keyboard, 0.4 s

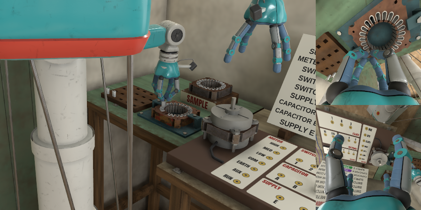R 231 212 780, 0 100 0, -28 0 96, 126, tips 0 -73 123, 72 0 123, 0 72 123, -72 0 123. L 48 461 1135, -3 100 0, 87 2 -50, 15, tips 0 15 122, 9 0 122, 0 -14 122, -13 0 123. Base. Camera 534, 2 40 92, 100 -6 0

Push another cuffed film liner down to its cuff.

L> d1 r5 e21 l1 x9 thumb 0 -5 0 index -5 0 1 middle 0 6 1 ring 7 0 0
